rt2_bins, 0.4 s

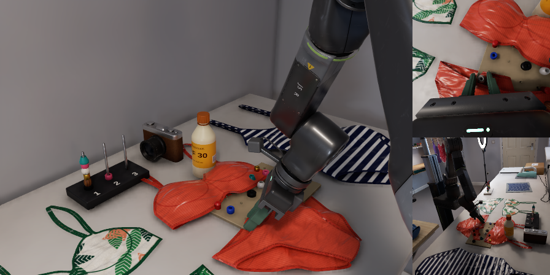R 514 -186 26, 41 28 -86, 57 -83 0, 25. Base. Camera 77 274 526, 70 -55 -45, -62 -78 -1

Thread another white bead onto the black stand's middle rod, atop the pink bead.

0 129 128 128 128 128 128 255 128 128 128
